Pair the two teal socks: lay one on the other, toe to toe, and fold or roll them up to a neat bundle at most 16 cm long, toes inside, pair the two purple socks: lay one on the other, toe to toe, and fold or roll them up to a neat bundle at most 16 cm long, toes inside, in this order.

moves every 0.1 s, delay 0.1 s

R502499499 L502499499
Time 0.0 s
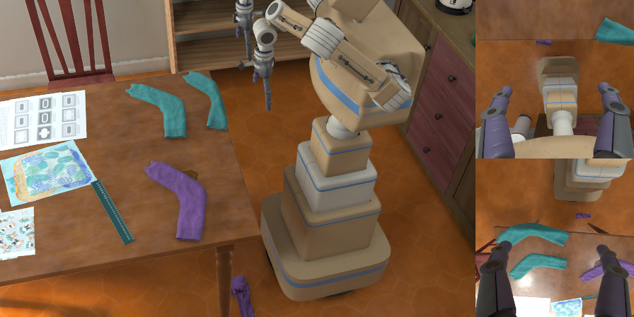C546 R504796677500600500526500404126t500426646i500574647e526716727 L519800613500600500474500596126t500575646i500426647e557719573

B502497500
B507490499
B514480498
B521469498
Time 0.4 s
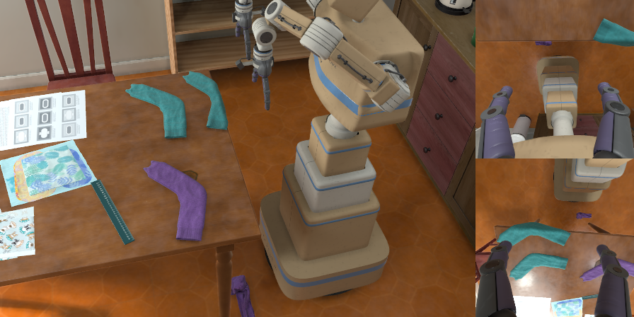C546 R501796679500600500526500403126t500426646i500574647e523716730 L516799616500600500474500597126t500575646i500426647e553719576

R498500503 B527460497
B532454496
R502498501 B537447496
B539444496
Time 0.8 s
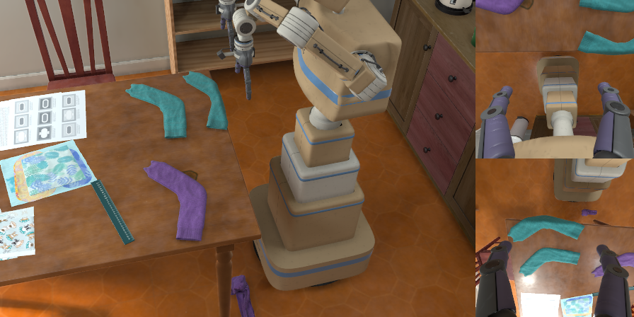C546 R484796695500600500525500403126t500426646i500574647e506716745 L498800632500600500475500597126t500575646i500426647e535719591

B538444496
B537446495
L503498499 B536449496
B531455496
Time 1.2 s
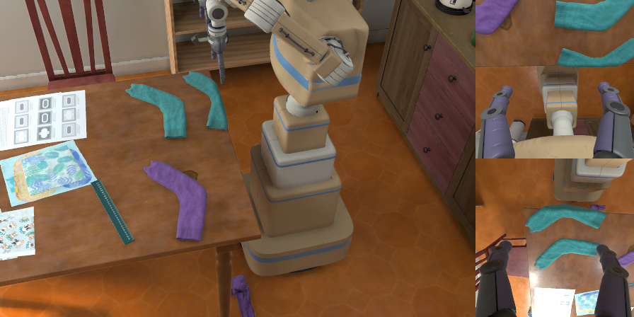C546 R463796715500600500524500403126t500426646i500574647e487716764 L477800651500600500476500597126t500575646i500426647e514719610

B527461497
B521470498
B513481499
B506491499
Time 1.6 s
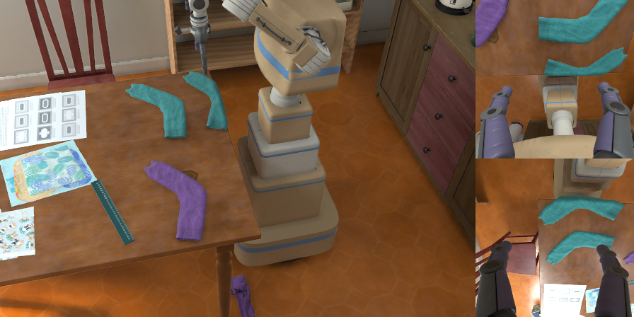C546 R451796726500600500523500403126t500426646i500574647e476716775 L464800662500600500477500597126t500575646i500426647e502719620

hold
hold
hold
hold
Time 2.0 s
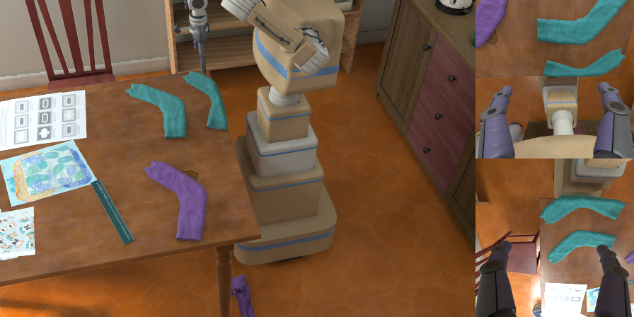C546 R452796726500600500523500403126t500426646i500574647e475716775 L465799662500600500477500597126t500575646i500426647e501719621

hold
hold
hold
R502500499t500504500i500496500 L502500499t500496500i500505500
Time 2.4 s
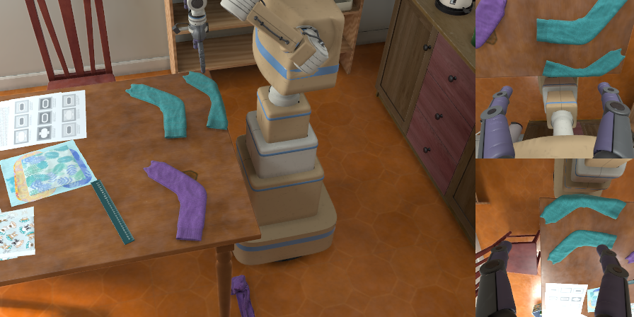C546 R451796726500600500523500403126t500426646i500574647e475716775 L464800662500600500477500597126t500575646i500426647e501719621

R501503500500499500500t500512500i500488500 L502503499500501500500t500488500i500512500
R500507501500498500500t500512500 L503506499t500488500i500512500
R500510501500496500500t500510499i500490499 L504509499500502501500t500490500i500511500
R501514502500495500500t500507500i500489500 L505513498501503501500t500493500i500511500
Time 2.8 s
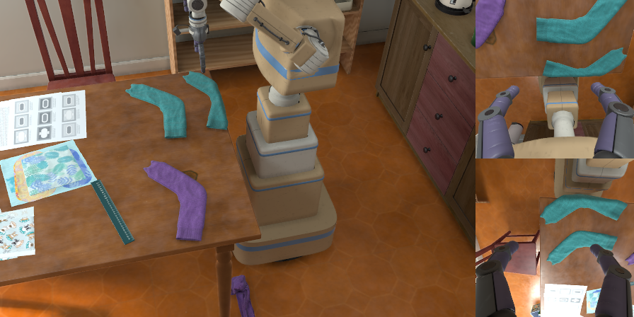C546 R451799727500600500526500403106t500439646i500561647e474717776 L465802662500600500478500598106t500561646i500439647e500720620

R501517502500494500500t500505500i500489500 L507516498501504501500t500495500i500511500
R500520503500493500500t500505500i500488500 L508519498500504501500t500495500i500511500
R499522503500493500500t500506500i500489500 L508521498500505501500t500494500i500511500
R500524504500492500500t500507500i500488500 L508523497500505500500t500493500i500511500
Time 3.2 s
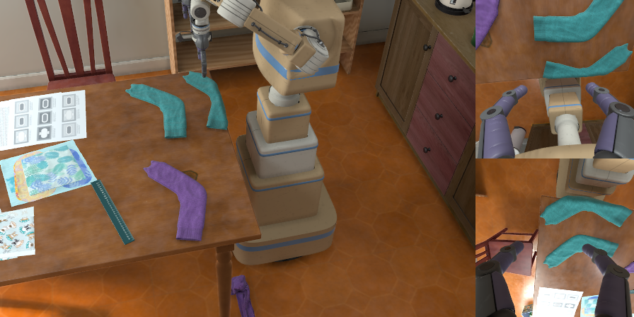C546 R450808728501600500535500406084t500446646i500547647e470722777 L467810662499600500484500599085t500554646i500453647e497724617

R500523503500492501500t500508500i500488500 L508522497501505501500t500492500i500511500
R500523503500492501500t500508500i500488500 L508522497501505501500t500492500i500512500
R500523503500492500500t500508500i500488500e492511498 L508522497500505501500t500492500i500512500
R499523504500492500500t500508500i500488500 L507522498500505501500t500492500i500512500
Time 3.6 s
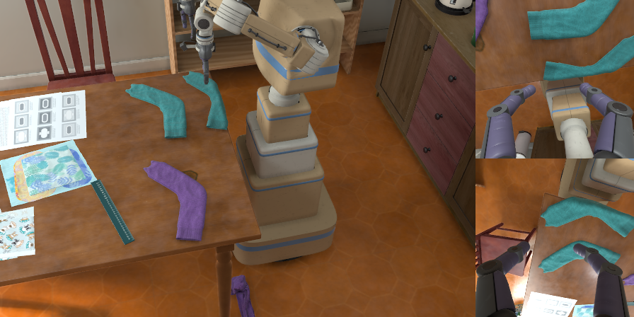C546 R450818730501600500546500411061t500456646i500533647e467727777 L470820661498600501491499600061t500544646i500466647e495729615

R499523504501492500500t500508500i500493500 L508523498500505501500t500492500i500507500
R500524504501492500500t500512500i500494500 L508523498500505501500t500489500i500506500
R500523503500492500500t500512500i500496500 L507522497501505501500t500488500i500505500
R499523503500493500500t500512500e489522503 L508522498501505501500t500488500
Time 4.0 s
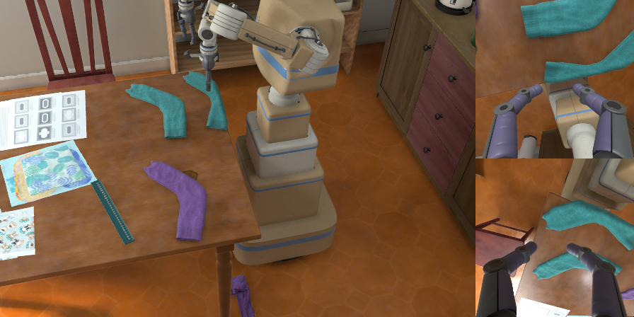C546 R449829732501600501556500417039t500469646i500525647e463732776 L472830661497600501499499600040t500532647i500475647e492734614

R499522503500493501500t500507498i500487496 L508522498500505501500t500492498i500514496
R499523504500492501500t500504500i500499500 L507523498500505501500t500496500i500501500
R500523504500492500500 L507522498500504501500
R500524503500492500500e492520500 L508522497500504501500
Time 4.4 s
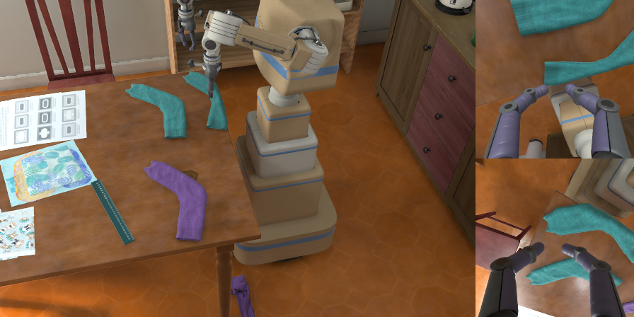C546 R448839733501600501564500424027t500476646i500520646e460740777 L475840660496600501505499600027t500524646i500480646e489740615

R499523503500492500500e492523502 L508521497500505501500
R499521503500493501500e494521503 L507520498501505501500
R500519503500494501500i500501500 L506518498501504501500i500499500
R500515502500495500500 L505515498500503501500
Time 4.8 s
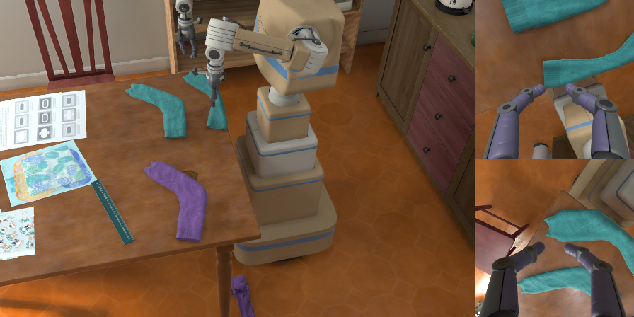C546 R447849735501600501572500431029t500477646i500522647e457748778 L477849659495600502512499599030t500524647i500478647e487746615

R500512502500496500500 L505511498500503501500
R500507501500497500500 L503507499
R501504500500498500500 L503504499
Re499505502 L502501499
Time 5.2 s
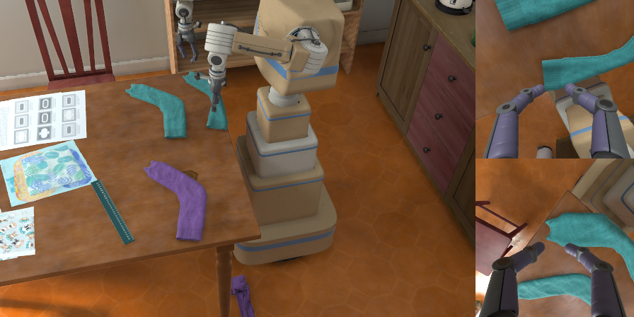C546 R447853736501600501575500434030t500477646i500523647e456751777 L478853659494600502515499599030t500524647i500477647e486749615

hold
hold
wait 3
R502498499 L502498499
R503497499
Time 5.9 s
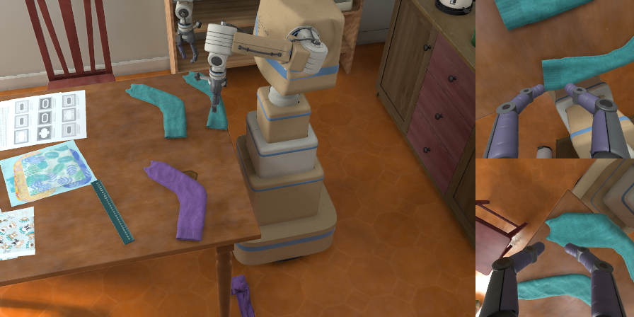C546 R447853736501600501575500434030t500477646i500523647e456752778 L478853659494600502515499599030t500524647i500477647e486749615

L502498499
hold
hold
R501506499 L501506499
R502514499 L501515499
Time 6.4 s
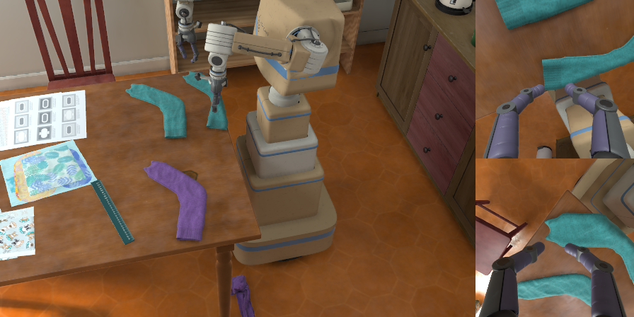C546 R447853735501600501575500434030t500477646i500523647e456753778 L478853659494600502515499599030t500524647i500477647e486749615

R502527498500499501500e495526497 L501527500500499501500
R502535498e494533497 L502535500500498501500
R502534499 L502534500
R502528499 L502528500
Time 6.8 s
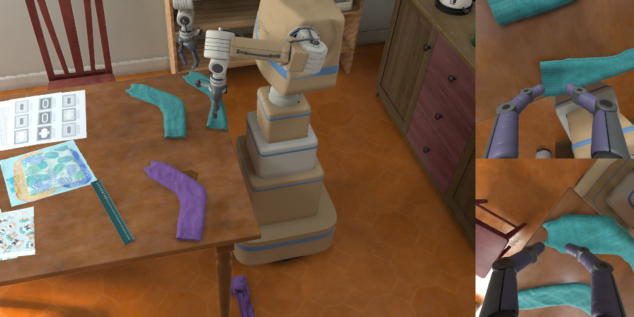C546 R447865735501600501576500435030t500477646i500523647e454763776 L478865659494600502513499599030t500524647i500477647e484759618

R502520499 L502519499e499527495
R502512499 L501512499500500501500e500523493
R502504500 L501505499
R501500500
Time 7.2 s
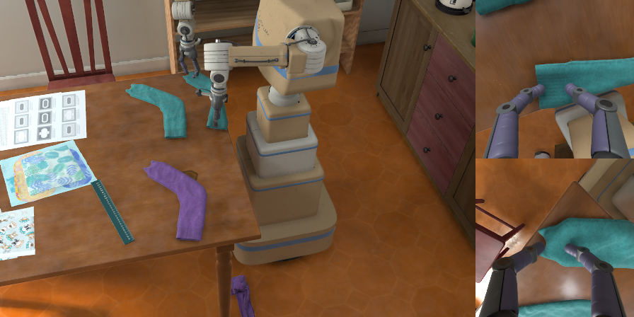C546 R447873735501600501576500435030t500477646i500523647e454768775 L478872659493600502513499599030t500524647i500477647e484767617

hold
hold
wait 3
R501499499 L501500499
R501500499 L501501499
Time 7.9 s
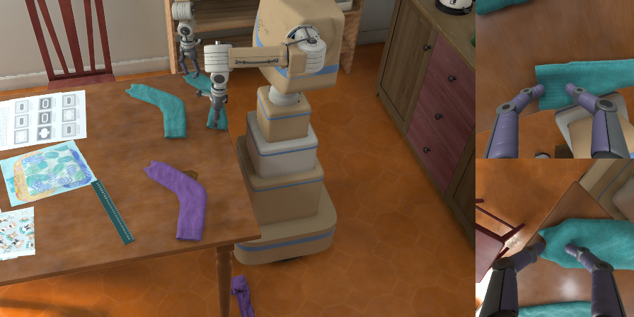C546 R447873735500600501576500435030t500477646i500523647e454768775 L479873659493600502513499599030t500524647i500477647e484768617

L501501499
L501501500i500499500
R501500500 Lt500500499
hold
L501501499
hold
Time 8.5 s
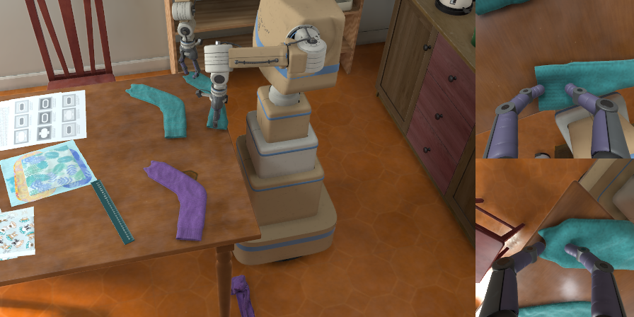C546 R447873735501600501576500435030t500477646i500523646e454768775 L478873659493600501513499599030t500524646i500477646e484768617

Rt500502500i500500501 Li500501500
R502500499t500506500i500496501 L502501500t500490497i500514495
R503500498i500496500 L502501502t500479492i500530487
R503500497t500506500i500495500 L502501503t500470485i500541476
R504500497t500506500i500495500 L501500504t500476487i500532480
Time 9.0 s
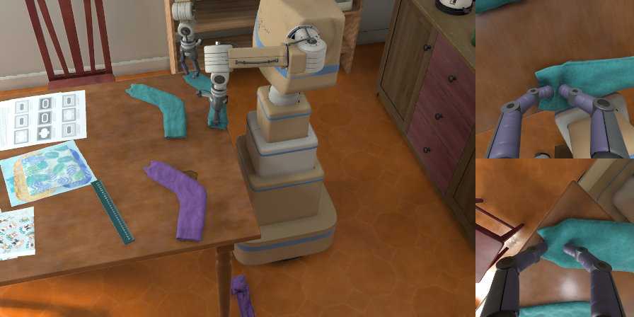C546 R448873734501600501576500435020t500483646i500519646e454768775 L479874660493600502513499599000t500510641i500495640e484768618

R504500498t500506500 L501499503t500479489i500528483
R504501498t500506500i500496501 L501500503
R504501497t500506500i500496501 L502501503t500479489i500529482
R504500497t500506500i500496501 L502501504t500478488i500530481
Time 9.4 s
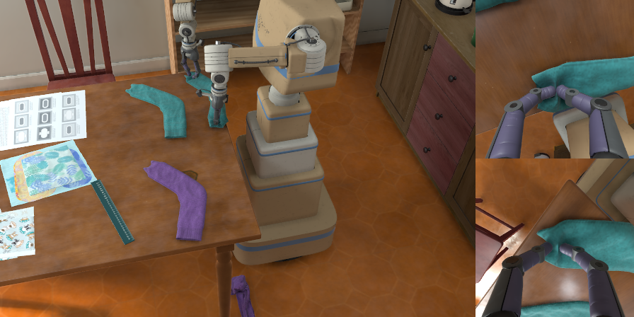C546 R449873733500600501576500435007t500490646i500514646e454768774 L479874661493600502513499599000t500510642i500494641e484769619

R504501498t500506500i500496501 L502501504
R504501498t500506500i500496501 L502502504t500478488i500531480
R504501498t500506499i500496500 L502501503
Rt500502499i500495500 Lt500478488
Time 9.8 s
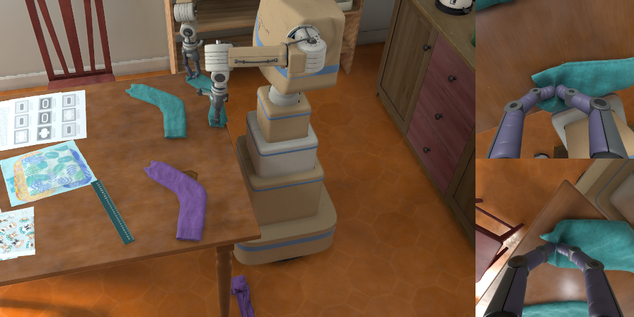C546 R450873733500600501576501435000t500494648i500510647e454768773 L479874663493600502513499599000t500509642i500494641e484769620

Rt500505498i500497499
Rt500517491i500479490
Rt500529482i500465477 Lt500477487
Rt500535476i500457467
Li500532479
R502501499t500534477
R503496499499500499500 L502496500501500500500
R505488499497500498500 L503488501502500500500
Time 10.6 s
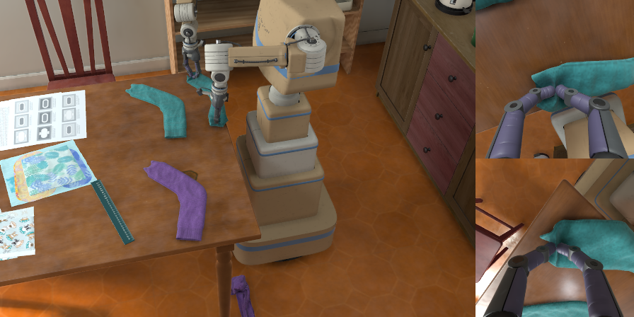C546 R450873733501600500576500435000t500494647i500510646e454768774 L479873663493600502513499599000t500509642i500494641e484769620

R507476499495500497500 L505476503504500500500
R509465499492500497500 L507465505505500500500i500533478
R512459500490501496500 L509458505507500501500t500476486
R514457503489501495500 L512456505508501502500
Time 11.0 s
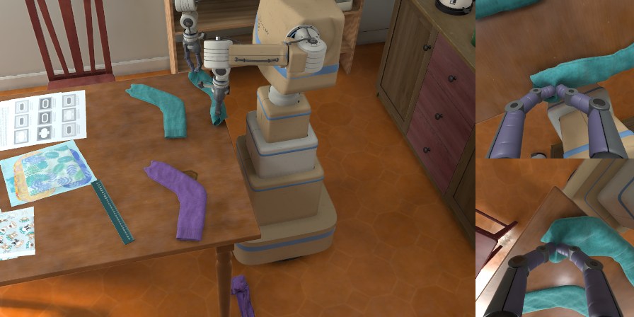C546 R453861732505599490575490435000t500494647i500510646e457762784 L481861665492599509513492599000t500509643i500494642e484760615

R515455504488500494500 L514454505510501502500
R515454504487500493500 L515454506513500501500
R506455502487499493500 L509454505515499502500
R491458499488497494500 L499458502514497503500
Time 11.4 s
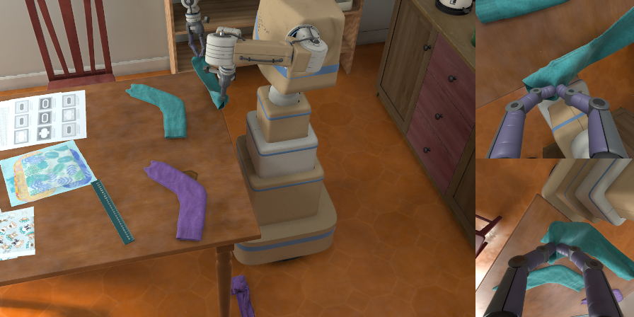C546 R458842734513595472574472438000t500494647i500510646e467756800 L486842668489596526514476596000t500509643i500494642e488750602

R474468495491495496500 L486467500511495503500
R461480491495494498500e488489480 L476480498506494502500
R454490488497494500500e480491467 L469491497503493501500
R452496487499494501500e477493461 L467496495501493500500
